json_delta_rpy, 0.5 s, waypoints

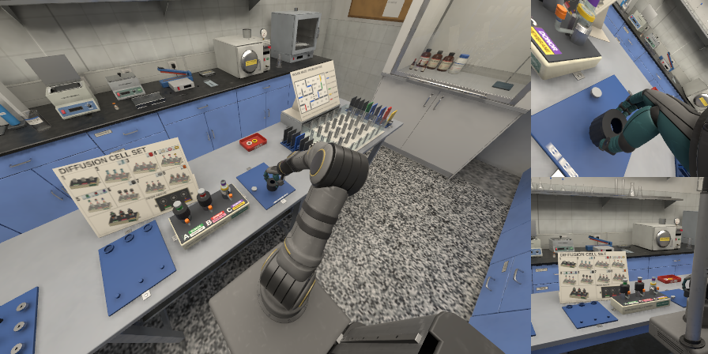R 419 -254 71, 0 0 -100, 99 15 0, 46, tips 13 7 105, 18 66 105, 3 66 105. Base. Camera 2 108 697, 54 -42 -73, -61 -79 0

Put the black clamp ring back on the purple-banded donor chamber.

{"arm": {"position": {"x": 26.3, "y": 69.3, "z": 104.7}, "rotation": {"roll": 0.2, "pitch": 0.2, "yaw": 21.7}, "grip": 0.39, "thumb": {"thumb_x": 1.0, "thumb_y": 22.0, "thumb_z": -3.0}, "index": {"index_x": -0.9, "index_y": -14.3, "index_z": -2.8}, "middle": {"middle_x": 0.6, "middle_y": -8.4, "middle_z": -1.8}}, "base": {"forward": 0.0, "left": 0.2, "turn_left": 0.0}}
